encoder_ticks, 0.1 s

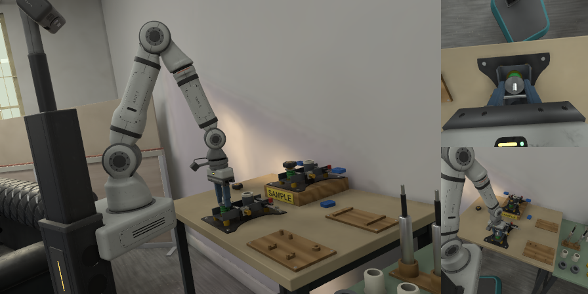R joints 45 20 144 1 16 -23, 280 -221 72, 0 0 -100, 39 92 0, 41. Torso joints 545. Base. Camera -601 -961 417, 77 63 -13, 61 -78 -14
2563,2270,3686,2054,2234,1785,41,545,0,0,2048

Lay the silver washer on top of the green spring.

2563,2272,3686,2054,2232,1786,51,544,0,0,2048
